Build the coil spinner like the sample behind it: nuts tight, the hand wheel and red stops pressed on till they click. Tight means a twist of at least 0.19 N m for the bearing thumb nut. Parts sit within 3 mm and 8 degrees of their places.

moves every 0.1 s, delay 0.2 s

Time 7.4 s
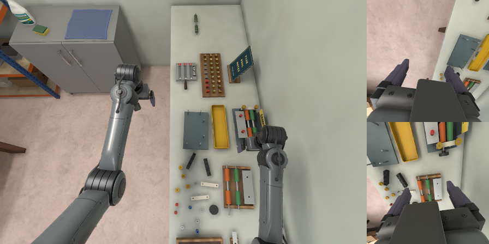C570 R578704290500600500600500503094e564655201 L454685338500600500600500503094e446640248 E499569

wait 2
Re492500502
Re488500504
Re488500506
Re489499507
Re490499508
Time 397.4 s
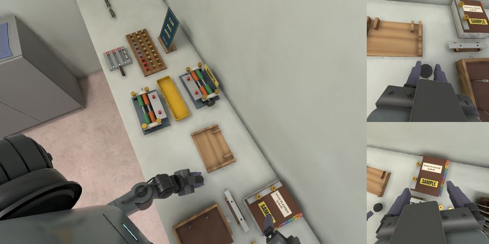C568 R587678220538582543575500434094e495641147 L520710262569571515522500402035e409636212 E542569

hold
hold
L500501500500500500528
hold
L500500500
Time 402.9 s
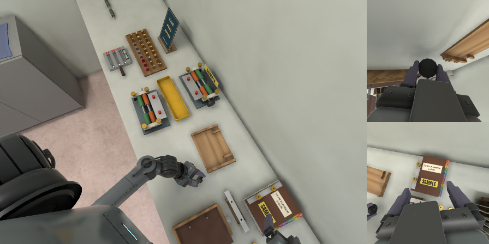C568 R587678220538582543575500434094e495641147 L520716262562576481558471576045e424644221 E542569

L500509501486487501500
L500509500492492500500
L500509500
hold
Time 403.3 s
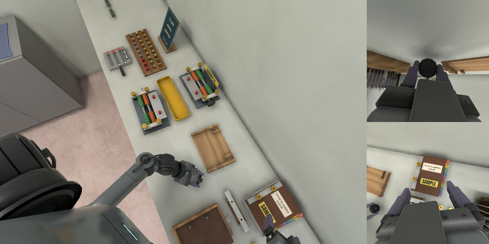C568 R587678220538582543575500434094e495641147 L520719262567571477535498594045e426645223 E542569

hold
L500501500
hold
L500501500500500501525
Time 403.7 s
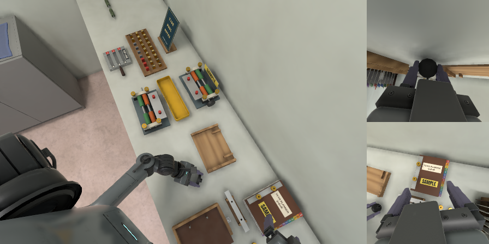C568 R587678220538582543575500434094e495641147 L520721262568570477532500595045e427645224 E542569

hold
hold
hold
hold
hold
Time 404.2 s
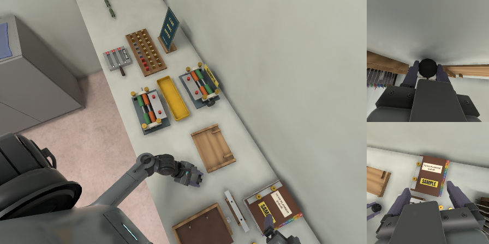C568 R587678220538582543575500434094e495641147 L520721262567571477532500595045e427645224 E542569

hold
hold
hold
hold
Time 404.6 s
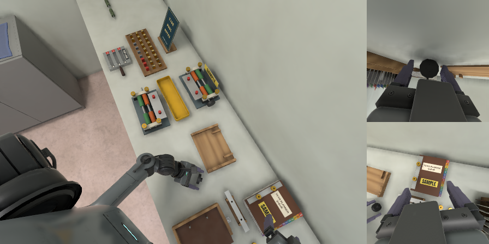C568 R587678220538582543575500434094e495641147 L520721262567571477532500595070e427645224 E542569

hold
L500501500502500505500
L500501500504500512500e495499498
L500501500506500518500
L498502501508500522500
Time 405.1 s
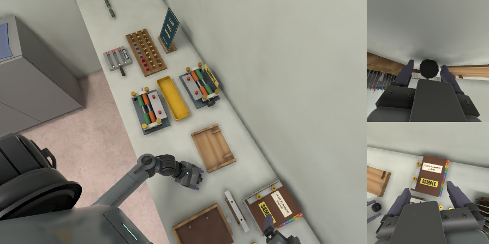C568 R587678220538582543575500434094e495641147 L520722262563575479532500595070e427645223 E542569

L498502500509500524500e490506524
L498501500508500525500
L497501502508500525500
L497501501508499523500
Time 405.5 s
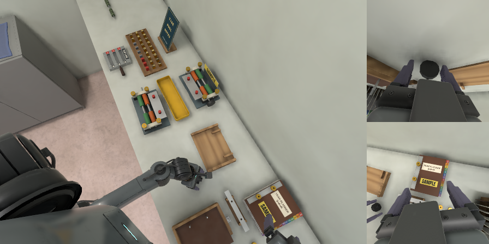C568 R587678220538582543575500434094e495641147 L520722262534593488533500594070e424646227 E542569

L497501501507499518500
L497500501505500513500
L499500500502500507500
hold
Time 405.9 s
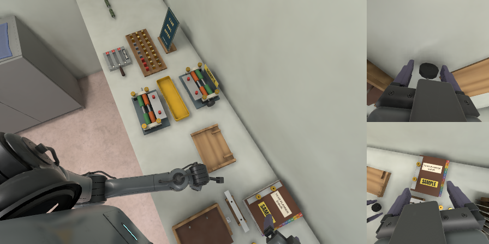C568 R587678220538582543575500434094e495641147 L518723263504600499532500595070e427651250 E542569

L500500499
hold
hold
hold
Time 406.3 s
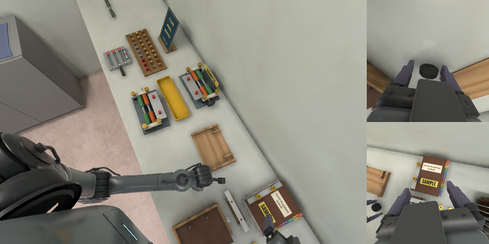C568 R587678220538582543575500434094e495641147 L518723262500600500532500595070e430652253 E542569

L501500500500500500460
L500500500500500500460
L500500500500500500460
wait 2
L500500500500500500460
L500500500500500500460
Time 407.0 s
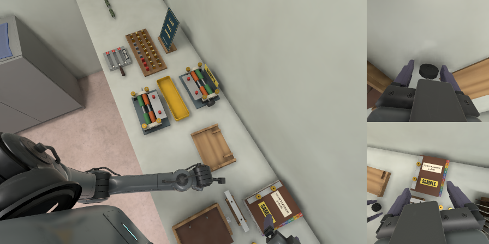C568 R587678220538582543575500434094e495641147 L518723262500600500532500595062e430652253 E542569

L500500500500500500490
L500500500500500500490
L500500500500500500490
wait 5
L500492500
L500483500
L499469502500501500500
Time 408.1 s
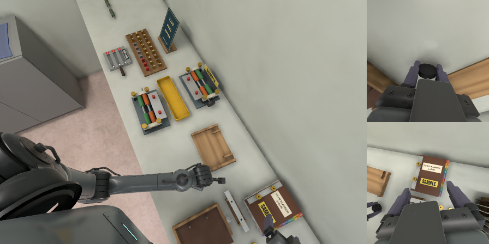C568 R587678220538582543575500434094e495641147 L518723262500600500532500595043e430652253 E542569

L497458506
L490457517500502500500
L482464529500504500500
L475478540500506501500e487499489
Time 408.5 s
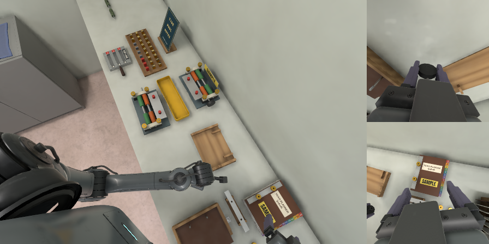C568 R587678220538582543575500434094e495641147 L517710264500600500533500594043e427651255 E542569

L471491547500508501500
L470498550500510500500
L470500551501511500500
L469500552501511501500
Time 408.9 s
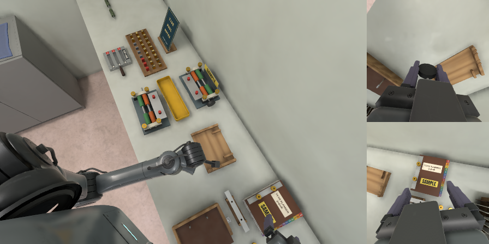C568 R587678220538582543575500434094e495641147 L507699280500600500541500591043e422651250 E542569

L469500552501511500500
L470500551500511500500
L470500551500512500500
L471500552501512500500
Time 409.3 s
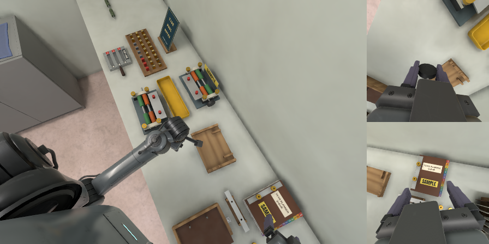C568 R587678220538582543575500434094e495641147 L494699303500600500556500583043e424650244 E542569

L470500551501511501500
L470500551501511501500
L470500552501511500500
L470500552500511500500
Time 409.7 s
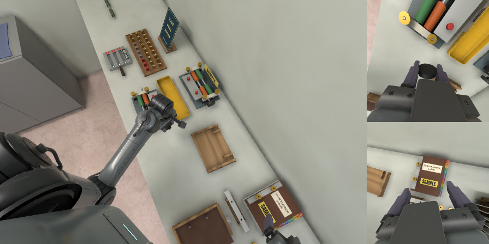C568 R587678220538582543575500434094e495641147 L480699325500600500570500572043e433651248 E542569

L470500551500511500500
L470499551501511500500
L469499551501511500500
L469499551501511500500
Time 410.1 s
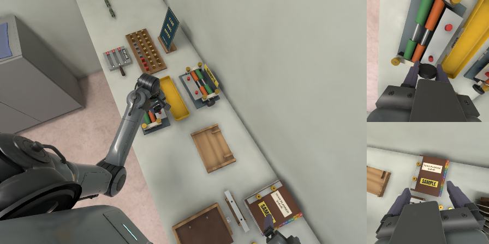C568 R587678220538582543575500434094e495641147 L466699347500600499581500559043e440651261 E542569

L470499551500510500500
L470500551500508501500
L470500550501507501500
L472501545501504500500
